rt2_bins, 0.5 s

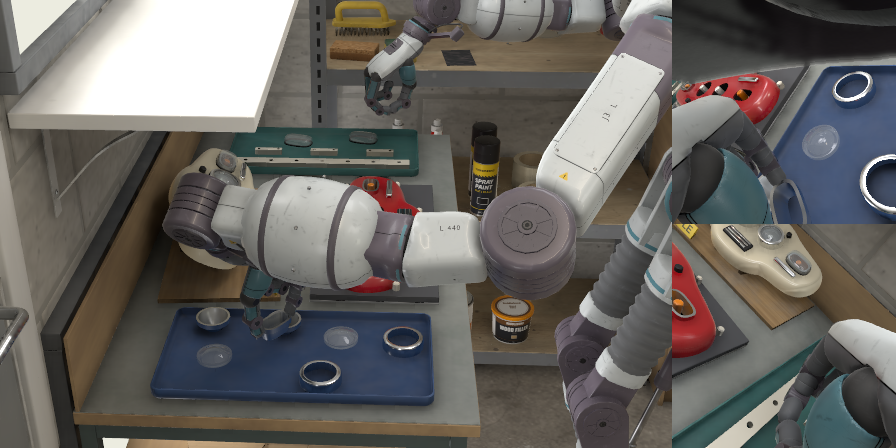R 464 -390 119, 0 0 -100, 91 42 0, 0, tips 24 48 133, 28 65 135, 9 54 86. L 629 334 77, 1 0 -100, 59 80 0, 32, tips 21 -21 153, 22 -93 154, 9 -55 78. Base. Camera 451 1592 925, 6 -88 -48, -100 -6 -1

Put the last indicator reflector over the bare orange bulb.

0 128 128 128 128 128 128 255 128 128 128 128 128 128 128 128 128 84 50 154 128 129 182 218 128 128 128 128 128 128 128 128 128 128 128 128
